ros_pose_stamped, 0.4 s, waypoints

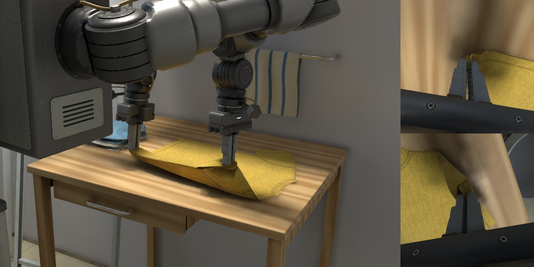R 454 -241 98, -7 -4 -100, -99 15 6, 3. L 477 83 57, -14 0 -99, 99 0 -14, 5. Base. Camera -521 -806 524, 79 53 -31, 56 -83 3
right_pose: {position: {x: 0.4544, y: -0.2410, z: 0.0981}, orientation: {x: 0.652, y: -0.757, z: -0.007, w: 0.041}}
right_gripper: {position: 0.0034}
left_pose: {position: {x: 0.4767, y: 0.0834, z: 0.0575}, orientation: {x: -0.705, y: -0.706, z: 0.049, w: 0.048}}
left_gripper: {position: 0.0050}
base: {forward: 0.0000, left: 0.0000, turn_left: 0.000}

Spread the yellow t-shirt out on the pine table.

right_pose: {position: {x: 0.4909, y: -0.2402, z: 0.1098}, orientation: {x: 0.704, y: -0.706, z: -0.019, w: 0.071}}
right_gripper: {position: 0.0003}
left_pose: {position: {x: 0.4856, y: 0.0835, z: 0.0636}, orientation: {x: -0.702, y: -0.703, z: 0.083, w: 0.084}}
left_gripper: {position: 0.0069}
